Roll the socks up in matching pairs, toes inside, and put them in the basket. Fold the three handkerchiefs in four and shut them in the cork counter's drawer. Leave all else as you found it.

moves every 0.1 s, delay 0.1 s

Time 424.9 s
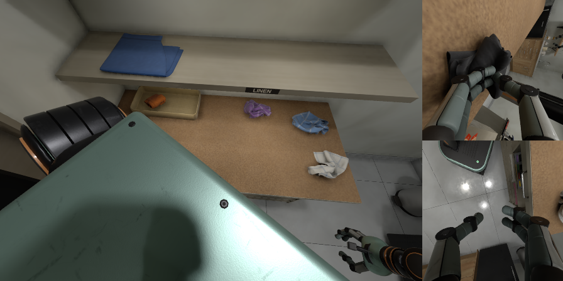C562 R610664237495599509528493596032t500475645i512524647m488524646e583607158 L427700328570558457549418470000t500508644i512497646m488496647e404606304 E540562

L506492495505503510500
L506491496505503510500
L507491496505503511500
L507494495505503512500
L508496494506502515500
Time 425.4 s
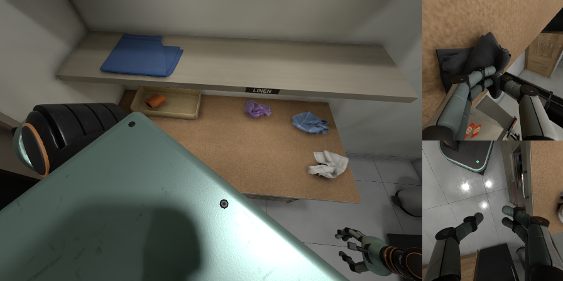C562 R610664237495599509528493596032t500475645i512524647m488524646e584607158 L430696326552575459563434459000t500508644i512497646m488496647e389589301 E540562

L509497494507501516500
L510497493508501516500
L510498493508502516500
L509498494507502516500
L510498494507501516500
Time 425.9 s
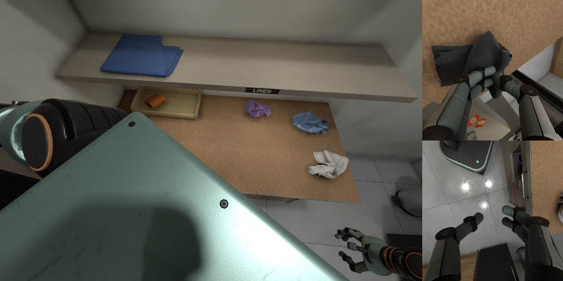C562 R610664237495599509528493596032t500475645i512524647m488524646e583607158 L433696323530590468576457451000t500508644i512497646m488495647e386580304 E540562

L509498494508501516500
L508500494509501514500
L506502495510500512500
L506503495510500510500
L506502495510500509500
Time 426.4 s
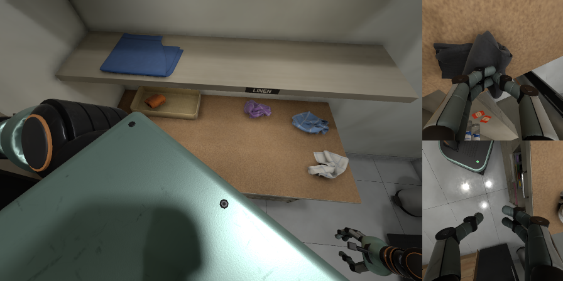C562 R610664237495599509528493596032t500475645i512524647m488524646e583607158 L438696320503599483583488445000t500508644i512497646m488495647e386588294 E540562

L507503495510500510500
L506503495510500510500
L507503495510500510500
L506503495510500510500
L507503495510500510500
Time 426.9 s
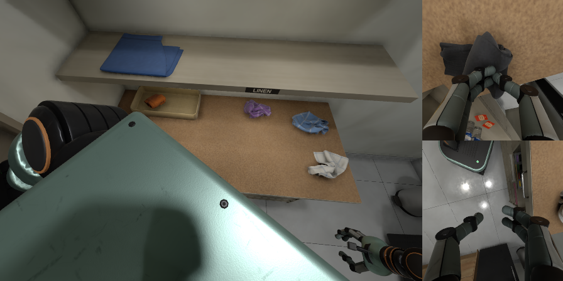C562 R610664237495599509528493596032t500475645i512524647m488524646e583607158 L441698318486599501583512445000t500508644i512497646m488495647e395603274 E540562

L506503495510500510500
L505503496509501508500
L504504497507501507500
L503504497506501506500
L503504497505501506500
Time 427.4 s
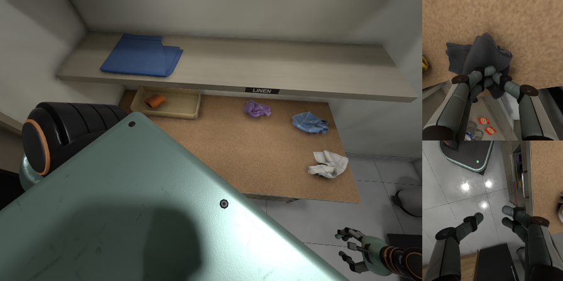C562 R610664237495599509528493596032t500475645i512524647m488524646e583607158 L443700316471594516579533448000t500508644i512497646m488495647e409612256 E540562

L503504498505500506500
L504504498505500506500
L503503498504501504500
hold
hold
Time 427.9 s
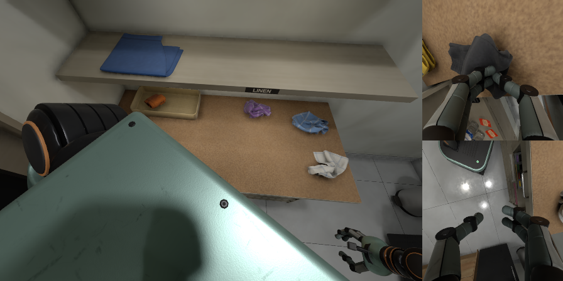C562 R610664237495599509528493596032t500475645i512524647m488524646e583607158 L445701316463590523575543450000t500508644i512497646m488495647e418615249 E540562

hold
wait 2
L499500500
hold
hold
L499499501i500517491m500520489
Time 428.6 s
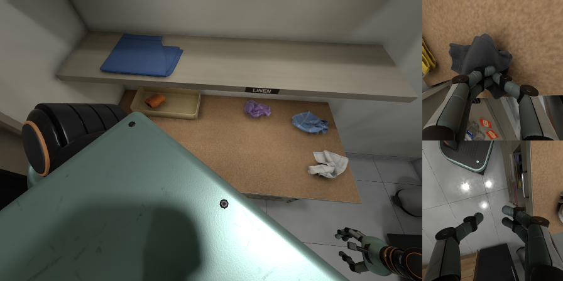C562 R610664237495599509528493596032t500475645i512524647m488524646e583607158 L445701315463590524575544450000t500508644i512497646m488495647e418615249 E540562

Lt500488493i500507495m500510493
L499498500t500505499i500491499m500493498
L499497500t500516501i500480501m500482499
Lt500518502i500479501m500481500
L500497500t500514502m500485501
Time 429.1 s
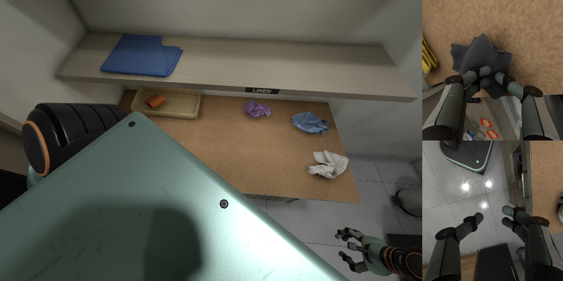C562 R610664237495599509528493596032t500475645i512524647m488524646e583607158 L445700316463590524575544450014t500517644i512485646m488485646e417615249 E540562

L500494499t500505501i500494501m500494501
L501491499t500501500
L501489499
L501489499i500501500
L501489499
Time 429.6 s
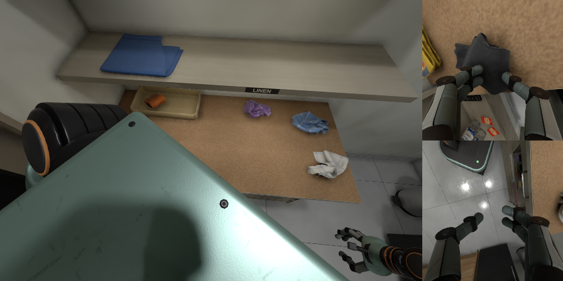C562 R610664237495599509528493596032t500475645i512524647m488524646e583607158 L445696315463590524575544450032t500525645i512475647m488476647e416613247 E540562

L501489499
L501489499
L500490500
L500494500
hold
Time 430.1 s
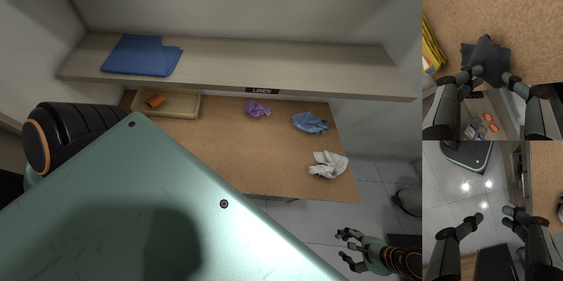C562 R610664237495599509528493596032t500475645i512524647m488524646e583607158 L446691315463590524575544450032t500525645i512476647m488476647e416613246 E540562

hold
hold
L494500505497503498500t500508500i500492500m500492500
L489500509494507497500t500514500i500486500m500486500
L485500511493510496500
L486500511493510496500
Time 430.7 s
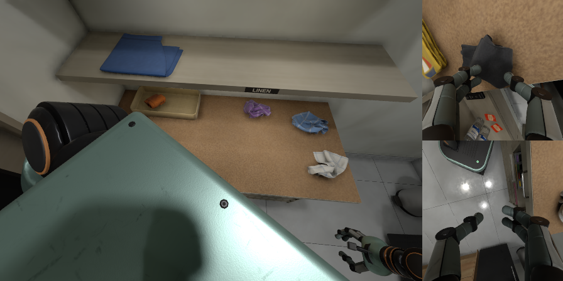C562 R610664237494599509528493596032t500475645i512524647m488524646e583607158 L443691317467592521573539443050t500534645i512467647m488467647e405609256 E540562

L486499511492509496500
L487499511492509496500
L487499511492510496500
L487499510493510496500
L487499511493510496500
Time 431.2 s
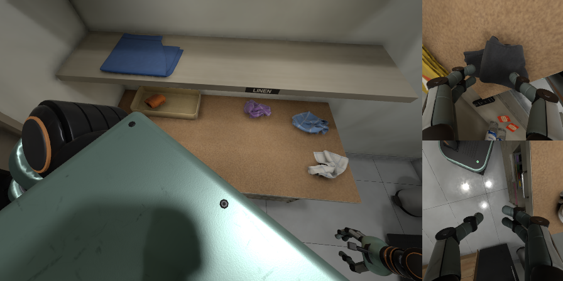C562 R610664237495599509528493596032t500475645i512524647m488524646e583607158 L437691322477596513563525427060t500539645i512462647m488462647e390596279 E540562

L488500510493509497500
L493500507
hold
L500499499500500500500
hold
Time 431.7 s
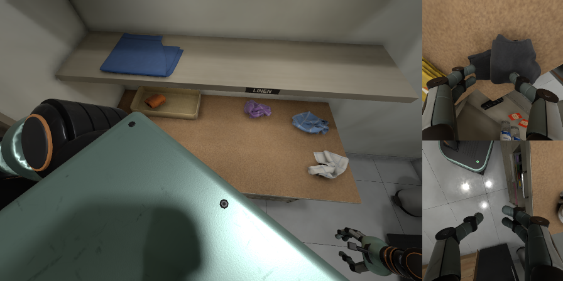C562 R610664237495599509528493596032t500475645i512524647m488524646e584607158 L433691326481598508556517419060t500539645i512462647m488462647e386590289 E540562

L499500499500500499500t500499500i500501500m500501500
L500504499499501497500
L500508499498501496500
L501511498498501495500
L502511498498501494500
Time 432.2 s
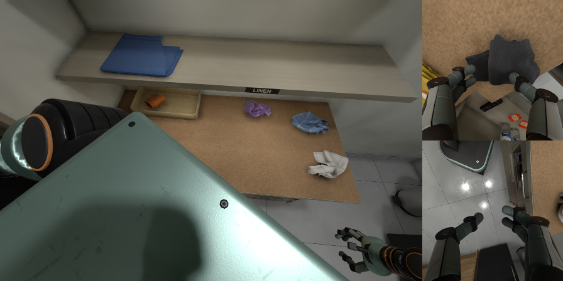C562 R610664237495599509528493596032t500475645i512524647m488524646e583607158 L433693325485599507556514418058t500538645i512463647m488463647e386589289 E540562

L501511497498501494500
L501511498498501494500
L501511498498501494500
L501510499499501495500
L500507499499500497500
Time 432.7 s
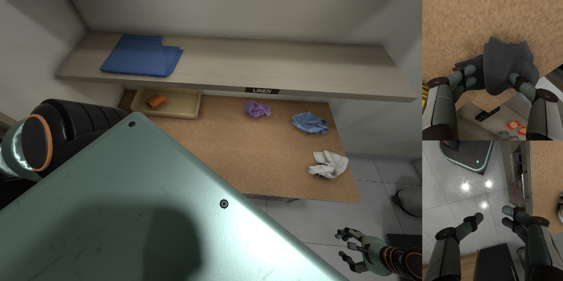C562 R610664237495599509528493596032t500475645i512524647m488524646e583607158 L434699325495600503556505417058t500538645i512463647m488463647e386590288 E540562

L500505499
L500503500
L500503500
L500503500
L500503499
